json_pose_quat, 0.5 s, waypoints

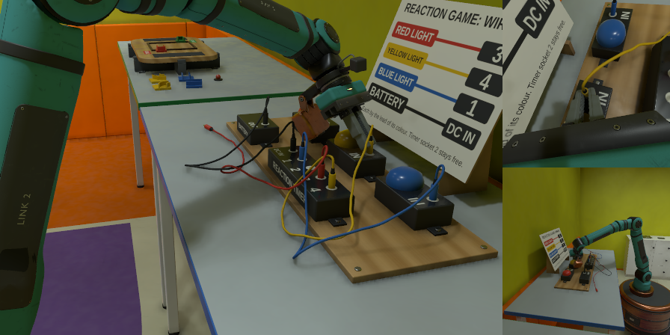R 799 128 75, 21 -60 -77, -95 -32 0, 10. Camera 174 -626 418, 41 83 -39, 90 -44 1
{"arm": {"position": [0.799, 0.128, 0.075], "rotation": [0.197, 0.765, -0.547, 0.276], "gripper": 0.010}}

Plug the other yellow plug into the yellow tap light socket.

{"arm": {"position": [0.800, 0.128, 0.074], "rotation": [0.195, 0.767, -0.547, 0.272], "gripper": 0.000}}
